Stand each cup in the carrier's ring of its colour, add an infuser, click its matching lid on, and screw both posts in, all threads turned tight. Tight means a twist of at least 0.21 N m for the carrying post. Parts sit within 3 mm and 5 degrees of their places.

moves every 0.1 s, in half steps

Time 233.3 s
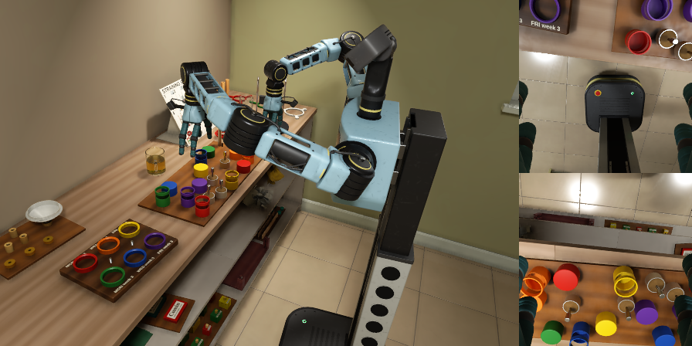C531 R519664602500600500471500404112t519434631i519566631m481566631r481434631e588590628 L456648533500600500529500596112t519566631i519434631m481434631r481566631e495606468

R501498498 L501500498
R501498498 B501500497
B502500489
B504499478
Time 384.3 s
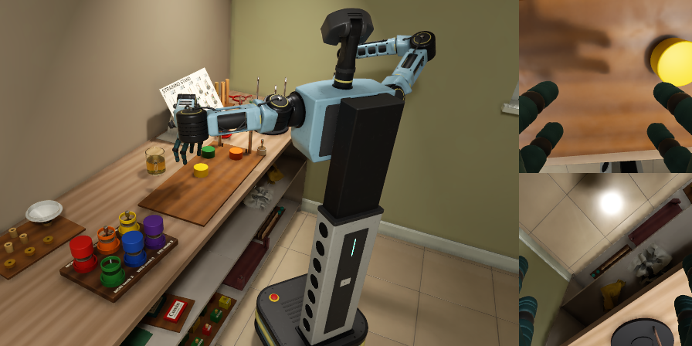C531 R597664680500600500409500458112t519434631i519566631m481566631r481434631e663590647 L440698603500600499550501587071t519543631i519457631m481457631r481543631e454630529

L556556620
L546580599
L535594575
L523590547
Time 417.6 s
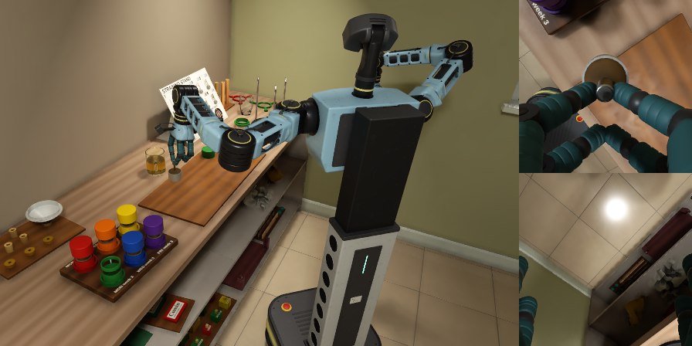C531 R624664657500600500404500471112t519434631i519566631m481566631r481434631e685590615 L439670543489599493446500584008t519511630i519487630m481494628r481506628e489629487

L429498356499488502500e550498470
L431498355498488501500e539498475
L433498355498488501500e529502484
L433500355498488501500e520498488
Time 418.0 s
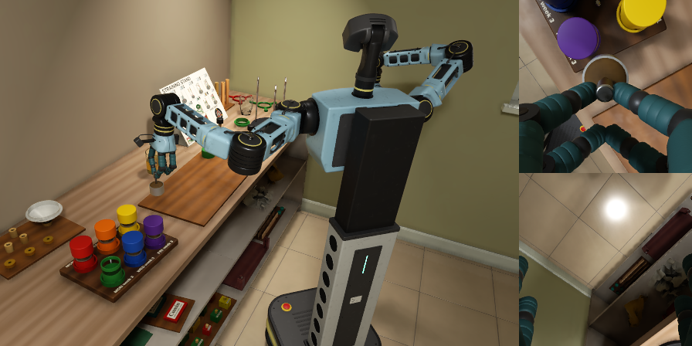C531 R624664657500600500404500471112t519434631i519566631m481566631r481434631e685590615 L428670520490599493441500581008t519511630i519487630m481494628r481506628e496628483

L435500354499488502500e511498495
L435500352499488502500e501498498
L436502352499490502500
L437508353498490501500
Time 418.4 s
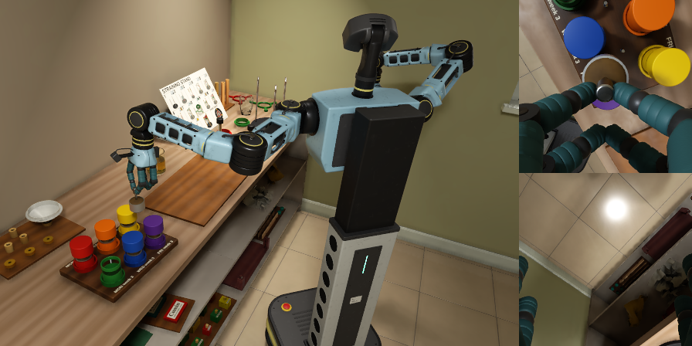C531 R624664657500600500404500471112t519434631i519566631m481566631r481434631e685590615 L419670501490599493436499577008t519511630i519487630m481494628r481506628e497628482

L439518355496490501500
L441536361496488501500
L446556370497488503500
L454582392497488503500
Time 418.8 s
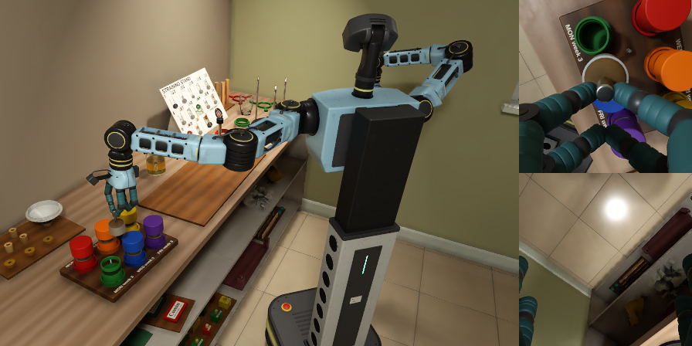C531 R624663657500600500404500471112t519434631i519566631m481566631r481434631e685590615 L409676477491599492431499573008t519511630i519487630m481494628r481506628e491627486

L467600416497488503500e459542532
L479594446497490503500
L490574470
L497546488496496501500
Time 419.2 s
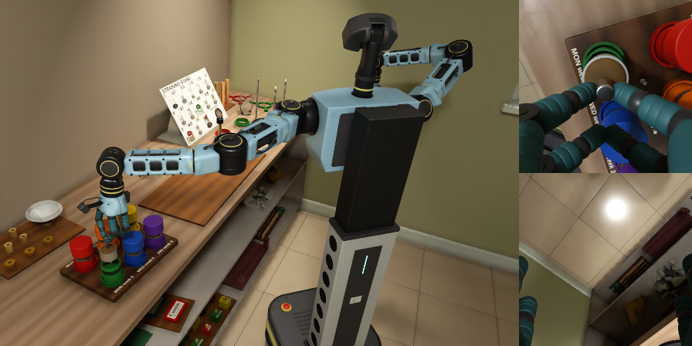C531 R624663657500600500404500471112t519434631i519566631m481566631r481434631e685590615 L405690468491599491428499569008t519511630i519487630m481494628r481506628e485633490

hold
hold
hold
hold
hold
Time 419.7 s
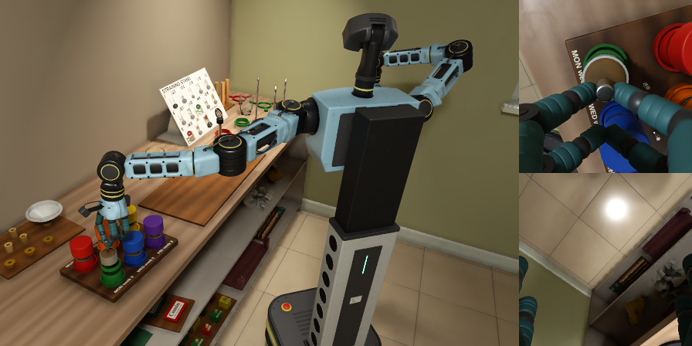C531 R624663657500600500404500471112t519434631i519566631m481566631r481434631e685590615 L405692468491599490427500569008t519511630i519487630m481494628r481506628e485634491

hold
hold
L505496503
hold
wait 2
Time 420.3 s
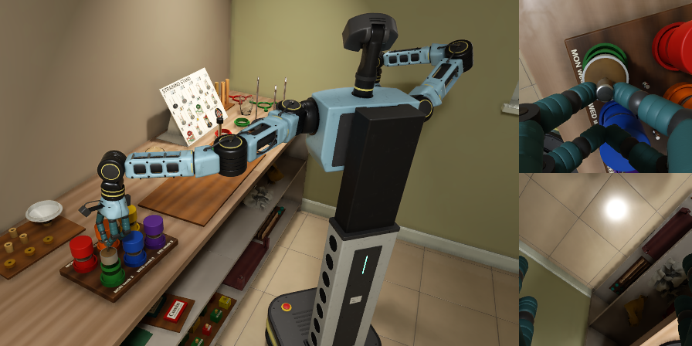C531 R624663657500600500404500471112t519434631i519566631m481566631r481434631e685590615 L405692468491599490427500569008t519511630i519487630m481494628r481506628e485634490

hold
L502506499
L502514499
L502522499
L502530499
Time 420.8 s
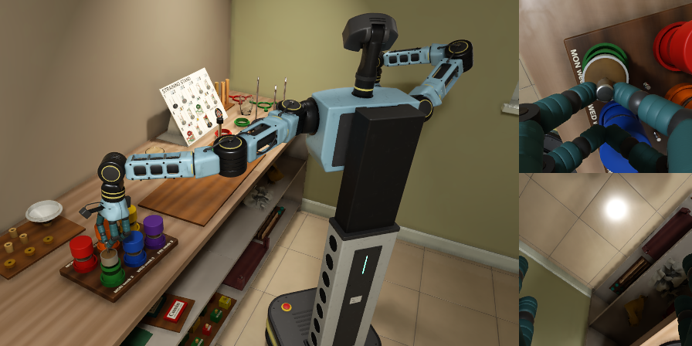C531 R624663657500600500404500471112t519434631i519566631m481566631r481434631e685590615 L405694468491599490427500569008t519511630i519487630m481494628r481506628e485635490

L502546499
L502560499
L502564499
L502560499
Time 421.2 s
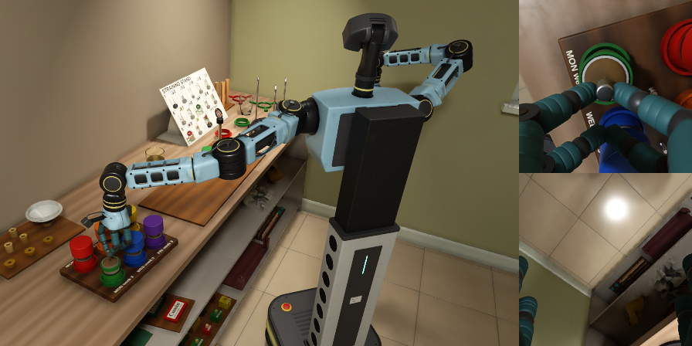C531 R624663657500600500404500471112t519434631i519566631m481566631r481434631e685590615 L405702468491599490427500569008t519511630i519487630m481494628r481506628e484638492

L502546501
L502530499
hold
L502506499
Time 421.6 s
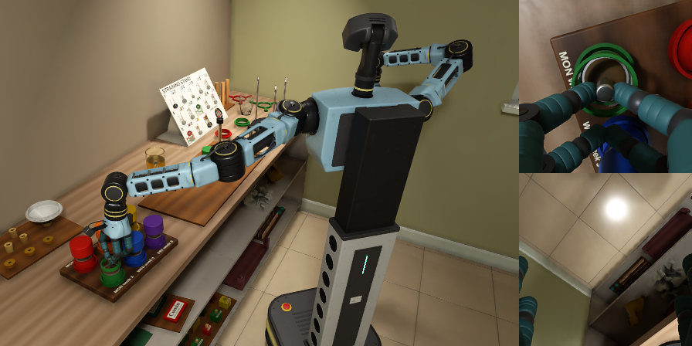C531 R624663657500600500404500471112t519434631i519566631m481566631r481434631e685590615 L405708468491599490427500569008t519511630i519487630m481494628r481506628e483641493

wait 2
L502500499
hold
Lt500492497i500513495m500507497r500493497
L502498499t500497499i500505498m500502499r500498499
L502494499t500501500i500499500m500499500r500501500
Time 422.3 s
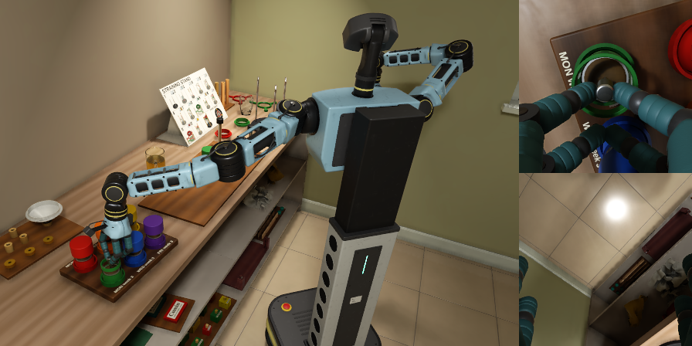C531 R624664657500600500404500471112t519434631i519566631m481566631r481434631e685590615 L405709468490599489427500569009t519512630i519487630m481494628r481506628e483641493

L502482501t500503500i500497500m500497500r500503500
L504466507t500505500i500495500m500495500r500505500
L507444531t500518500i500482500m500481502r500519502e521480478
L511430561t500528501i500473501m500469503r500531503e527476472
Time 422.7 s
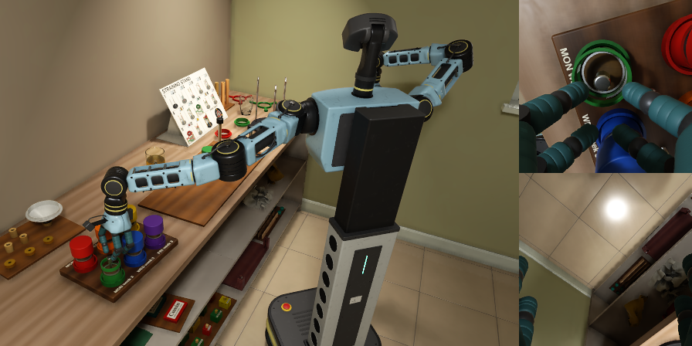C531 R624663657500600500404500471112t519434631i519566631m481566631r481434631e685590615 L405705469490599490427500569024t519520631i519480631m481487629r481513629e485639492

L516438597i500477500m500471502r500529502e532484473
L521458623t500513500m500480501r500520501
L522478641501504502500m500490500r500510500
L524490649501510502500i500497500
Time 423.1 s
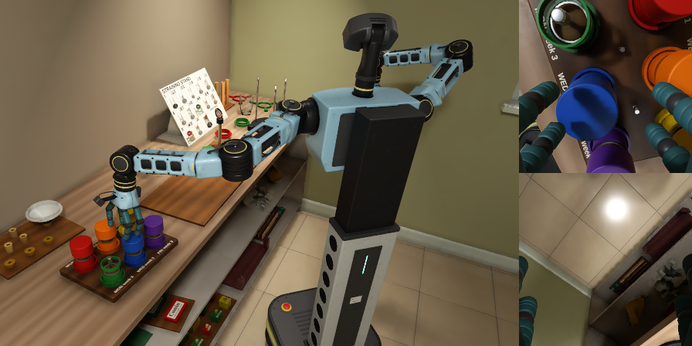C531 R624663657500600500404500471112t519434631i519566631m481566631r481434631e685590615 L407697486490599489428500569069t519543631i519458631m481459632r481541631e489637488

L525496653499516502500t500501500e503498497
L528498654499520502500e495500504
L530500654497522505500m500499500e486502510
L530498654497524505500e480502516
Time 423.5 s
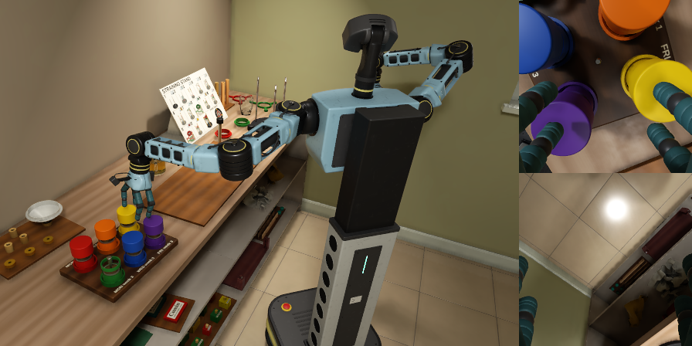C531 R624663657500600500404500471112t519434631i519566631m481566631r481434631e685590615 L411697512486598488435500576071t519543631i519457631m481457631r481543631e489636488

L530500654497526505500e471496523
L532500653497526505500e461496531
L531500651497526505500e456494537
L533498651499524504500e452496544
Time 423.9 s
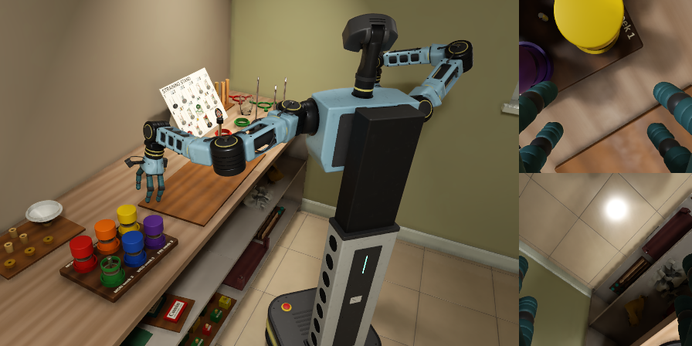C531 R624664657500600500404500471112t519434631i519566631m481566631r481434631e685590615 L415697533482598488445500584071t519543631i519457631m481457631r481543631e483635492

L534498648499524504500e451496549
L536498648500526506500e447496558
L536498648498526507500e444492567
L536498648498526507500
